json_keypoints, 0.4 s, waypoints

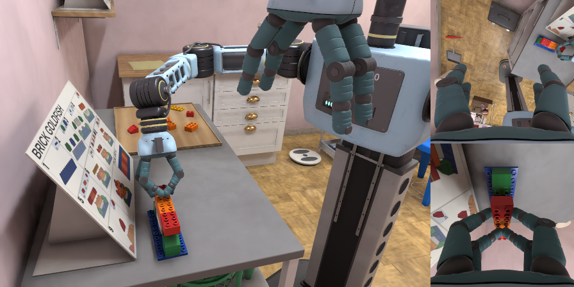R 559 -154 94, 11 40 -91, -95 32 2, 25, tips 19 -21 130, 19 20 131, -19 6 126, -19 -5 126. L 559 164 406, 0 0 -100, 0 -100 0, 112, tips 19 66 131, 19 -66 131, -19 -66 131, -19 66 131. Base. Camera 837 367 511, -56 -69 -45, -79 61 4
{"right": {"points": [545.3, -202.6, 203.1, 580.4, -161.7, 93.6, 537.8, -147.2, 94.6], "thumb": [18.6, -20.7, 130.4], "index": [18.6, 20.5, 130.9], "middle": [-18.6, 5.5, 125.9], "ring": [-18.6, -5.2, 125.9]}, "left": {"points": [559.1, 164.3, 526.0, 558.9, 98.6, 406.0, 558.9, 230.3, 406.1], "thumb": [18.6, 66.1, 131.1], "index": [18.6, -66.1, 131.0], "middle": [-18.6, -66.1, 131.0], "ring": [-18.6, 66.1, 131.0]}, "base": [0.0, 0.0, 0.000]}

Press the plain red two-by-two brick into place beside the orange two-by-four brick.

{"right": {"points": [546.8, -200.6, 196.2, 574.4, -157.1, 86.8, 546.0, -147.5, 87.5], "thumb": [18.6, -0.3, 123.0], "index": [18.6, -12.2, 114.9], "middle": [-18.6, -9.3, 117.6], "ring": [-18.6, 9.5, 117.6]}, "left": {"points": [558.9, 163.5, 526.0, 558.8, 97.7, 406.0, 558.7, 229.4, 406.1]}, "base": [0.2, 0.2, -0.001]}
